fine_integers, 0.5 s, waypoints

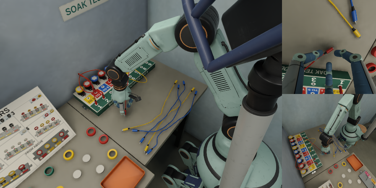R 428 137 43, -1 2 -100, 34 94 1, 35, tips 0 -26 146, 21 12 147, -23 13 146. Base. Camera -1 489 781, 43 -49 -76, -77 -64 -3
42791,13712,4293,-5377,-30771,-258,3539,0,-2646,14618,2107,1211,14678,-2280,1317,14632,0,0,0

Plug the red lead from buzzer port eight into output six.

42429,13616,2265,-5112,-30821,-266,3532,0,-2655,14617,2101,1195,14682,-2292,1361,14616,8,4,0
